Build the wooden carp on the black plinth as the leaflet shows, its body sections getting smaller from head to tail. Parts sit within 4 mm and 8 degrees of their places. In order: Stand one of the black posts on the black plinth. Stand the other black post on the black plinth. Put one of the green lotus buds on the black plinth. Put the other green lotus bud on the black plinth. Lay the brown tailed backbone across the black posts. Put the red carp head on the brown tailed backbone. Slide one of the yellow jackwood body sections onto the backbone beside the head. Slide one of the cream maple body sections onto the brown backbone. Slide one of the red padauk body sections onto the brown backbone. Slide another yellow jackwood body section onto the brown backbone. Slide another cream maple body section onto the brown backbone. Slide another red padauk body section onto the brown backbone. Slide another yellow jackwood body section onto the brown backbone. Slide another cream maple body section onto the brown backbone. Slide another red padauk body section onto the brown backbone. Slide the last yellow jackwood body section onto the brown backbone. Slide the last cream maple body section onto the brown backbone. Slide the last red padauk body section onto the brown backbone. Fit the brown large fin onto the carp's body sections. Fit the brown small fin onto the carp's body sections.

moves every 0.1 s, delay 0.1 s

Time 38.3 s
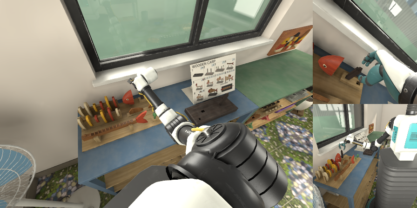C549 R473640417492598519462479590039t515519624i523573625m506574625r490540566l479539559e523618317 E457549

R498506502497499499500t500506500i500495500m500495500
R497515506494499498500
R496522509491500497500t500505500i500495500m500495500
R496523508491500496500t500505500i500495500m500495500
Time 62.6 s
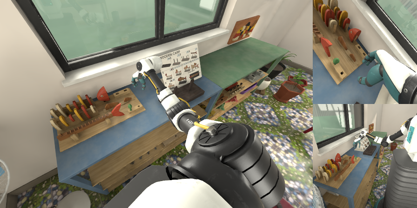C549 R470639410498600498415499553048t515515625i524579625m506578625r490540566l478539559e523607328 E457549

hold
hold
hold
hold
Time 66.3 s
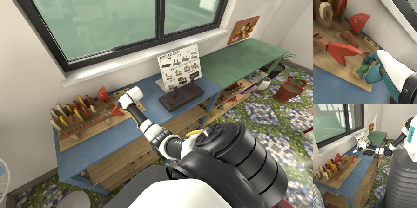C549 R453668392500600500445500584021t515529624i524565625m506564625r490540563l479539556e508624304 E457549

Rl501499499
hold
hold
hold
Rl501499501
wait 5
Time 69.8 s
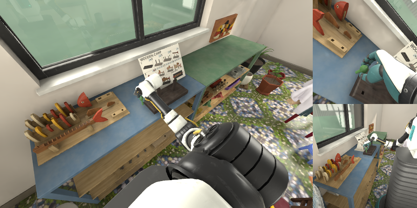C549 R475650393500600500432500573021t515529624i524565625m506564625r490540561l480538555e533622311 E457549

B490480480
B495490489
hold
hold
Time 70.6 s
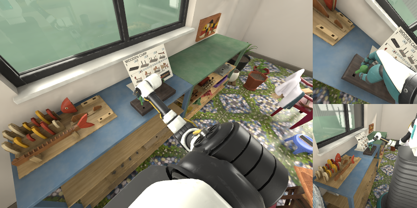C549 R475650393500600500432500573021t515529624i524565625m506564625r490540561l480538555e534622311 E457549

hold
hold
R499499498
R502506499500500501500
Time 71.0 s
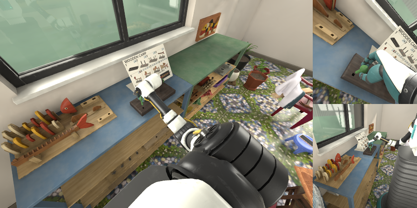C549 R474650393500600500432500573021t515529624i524565625m506564625r490540561l480538555e533622311 E457549

R505513500499501502500
R506516500
R503514499
R500508498
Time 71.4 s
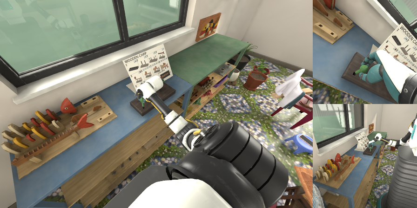C549 R476655394498600499432499574021t515529624i524565625m506564625r490540561l480538555e535622311 E457549

R499503498
hold
hold
hold
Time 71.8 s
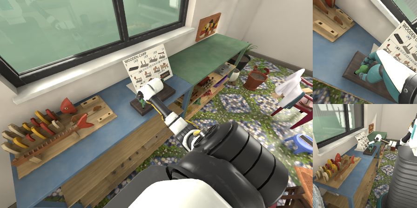C549 R476657394498600499432499574021t515529624i524565625m506564625r490540561l480538555e535623310 E457549

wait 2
R500500499
R501503500500500501500
R501506500
R501508499
R500511498
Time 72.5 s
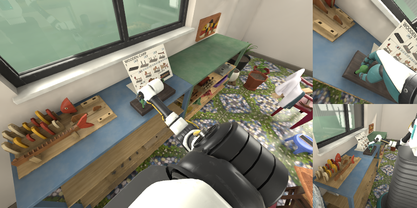C549 R476659394497600499432499574021t515529624i524565625m506564625r490540561l480538555e535623310 E457549

R500514498
R500511499
R499505499501500500500
hold
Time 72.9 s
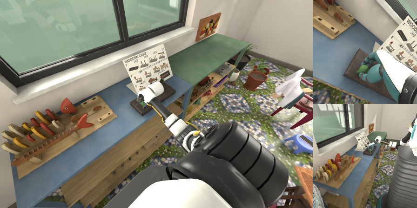C549 R476664394497600499432499574021t515529624i524565625m506564625r490540561l480538555e535624308 E457549

hold
hold
Rt501508498i499496499m500497499l500499500
R500497499t500503500i500499500m500499500l500499500
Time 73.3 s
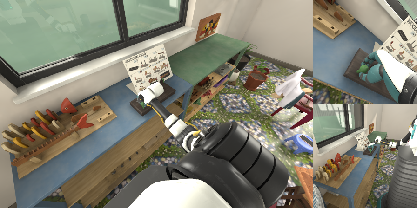C549 R476664394497600500432498574021t515529624i524565625m506564625r490540561l480537555e534624308 E457549

R500496499t500499500i500501500m500501500l500501500
R500494499t500497500i500503500m500503500l500501500
R500486499t500495500i500505500m500505500
R500475499t500487500i500513500m500514500r500500502l500500502
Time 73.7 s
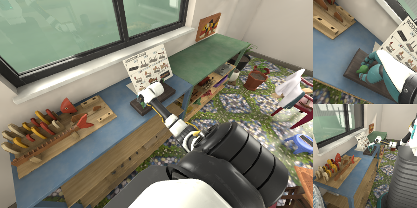C549 R476663394497600500432498574025t515526625i524567626m506566625r490540561l479538555e535624308 E457549

R499463499t500490500i500511500m500512500r500500503l500501503
R498456499i500507500m500507500r500501503
R493452498500502500500i500501500r500500502l500501502
R487453498500504499500r500500502
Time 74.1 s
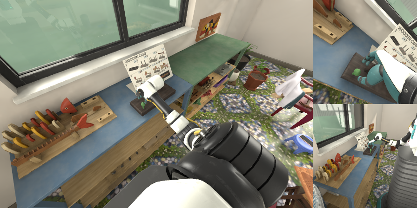C549 R476650394497600500432498574048t515516625i524579626m506578625r490541564l479538558e536622311 E457549

R482464497499506499500
R481478498499506499500l500500501
R486490498r500500501
hold
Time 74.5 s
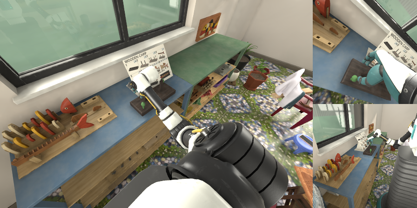C549 R470638393498600499438499578048t515515625i524578626m506578625r490541565l479539559e528621314 E457549

hold
hold
hold
hold
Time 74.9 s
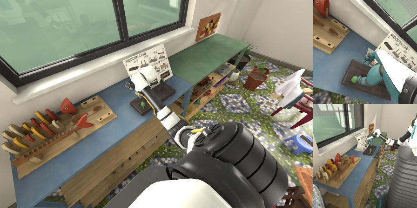C549 R469638393498600499438499579048t515515625i524578626m506578625r490540566l478539560e526621314 E457549

hold
B501507507
B503520518
B506534531
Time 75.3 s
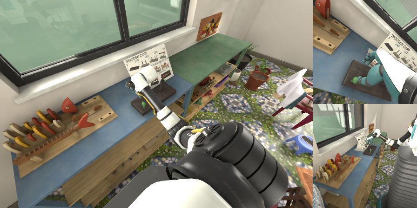C549 R468638393498600499438499579048t515515625i524578626m506578625r490540566l478539560e525621313 E457549

B507546542
B508556551
B509562556
B509564558
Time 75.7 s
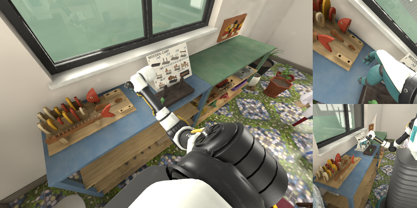C549 R468638392498600499438499579048t515515625i524578626m506578625r490540566l478539560e529621313 E457549

R503499500 B508561556
B507555551
B506544541
B505533530
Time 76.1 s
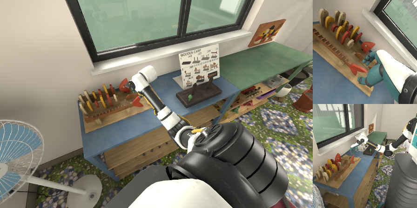C549 R470638394498600499438500579048t515515625i524578626m506578625r490540566l478539560e531621315 E457549

B503520518
hold
hold
hold
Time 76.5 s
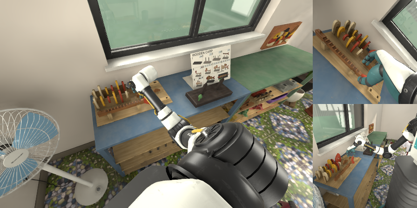C549 R470638394498600499438499579048t515515625i524578626m506578625r490540566l478539560e528621315 E457549

hold
hold
R496497496501500500500
hold
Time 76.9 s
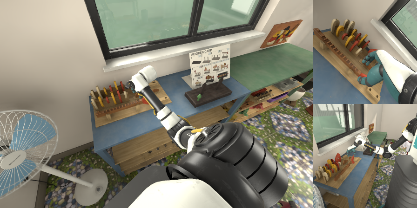C549 R469638393498600499438499579048t515515625i524578626m506578625r490540566l478539560e525621313 E457549

hold
hold
R488499498500504500500t500502500i500498500m500499500
R473500496500509499500t500507499i500496499m500497499r500500499l500501499
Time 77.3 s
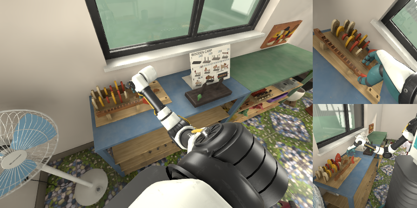C549 R469638393498600500438499579048t515515625i524578626m506578625r490540566l478539560e526621313 E457549

R457507495500514499500t500503500i500498500m500499500r500499500l501500500
R452517494500516498500t500507499i500496499m500496499r500500499l501500499
R457530495500514498500t500501500i500499500m500499500r500500501l501500500
R469538496501510499500t500507499i500496499m500497499r500500499l500500499
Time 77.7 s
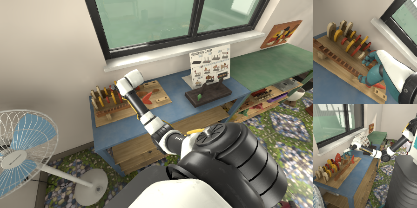C549 R454643392499600499453500588038t515521624i524574625m506575625r490540565l479539559e509621308 E457549

R483537497501506499500t500501500i500500501m500500501r500500501l500500501
R492530498501503500500t500506499i500497500m500497500r500500499l500500499
R497517498t500496501i500501501m500500501r500500501l500500501
Ri500501500
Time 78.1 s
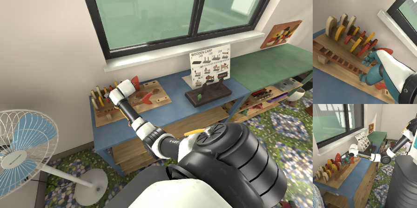C549 R448656392500600500460500592032t515526623i524572625m506573625r490540565l479539559e500621303 E457549

hold
hold
hold
R500509499t500506500i500495500m500495500
R500518499
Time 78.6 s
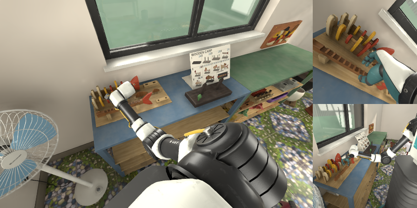C549 R447657392500600500460500592038t515521625i524573625m506573625r490540566l479539560e500621303 E457549

R500524499t500506500i500495500m500495500
R499520499t500505500i500495500m500495500
R499513498t500505500i500495500m500495500
Rt500505500i500495500m500495500
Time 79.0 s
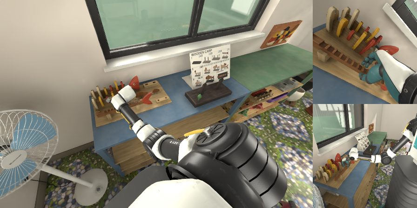C549 R447665392500600500460500592024t515528625i524567625m506567626r490540566l479539560e500622302 E457549

R500499499t500504500i500495500m500495500
Rt499500500i500495500m500495500
Rm500494500
Rt500507498i499498499m500498499r500500499l500500499
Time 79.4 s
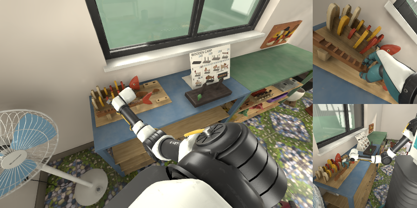C549 R447666392500600500460500592016t515530625i524561626m506561626r490540566l479539560e501622302 E457549

Rt501514496i499497498m500497497r500500497l500500498
Rt502519495i499495498m500496497l501500497
Rt501516495i499494498m500494497r500500497
Ri499493498r500500497l501501497
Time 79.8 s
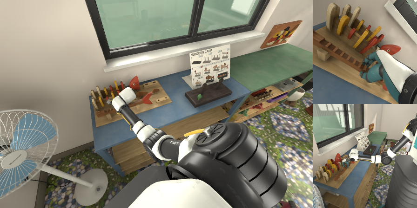C549 R447667392500600500460500592013t515533624i524561625m506561625r490540564l479539557e501622302 E457549

Rt501514496r500500497
Rl501498500
Rl501498500
hold
Rl501499501
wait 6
R500489499
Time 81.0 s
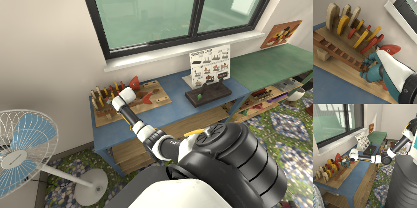C549 R447666392500600500460500592013t515533625i524561625m506561625r491540561l480537556e501622302 E457549

R500479499
R500467499
R501460499
R504451501500499500500
